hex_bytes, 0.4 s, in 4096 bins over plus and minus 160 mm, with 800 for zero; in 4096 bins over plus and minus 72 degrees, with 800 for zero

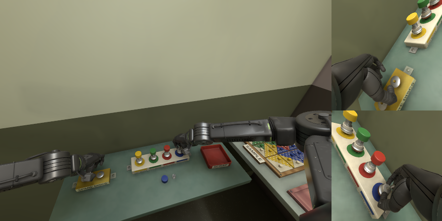R 67 516 413, 0 100 0, -62 0 78, 10, tips 14 22 90, 15 53 91, 5 37 61, -8 34 55, -18 33 49. L -274 503 301, 0 100 0, -14 0 -99, 24, tips 13 -14 91, 13 -65 92, 5 -37 63, -8 -34 56, -18 -32 50. Base. Camera 1320, 0 56 83, 100 0 0

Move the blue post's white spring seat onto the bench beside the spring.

8007FF738800800800E748008008007FC7F48048008017EA80180D7F07FB80E7E4800800800800800800B6B800800800800800800800800800800800800800800800800800800
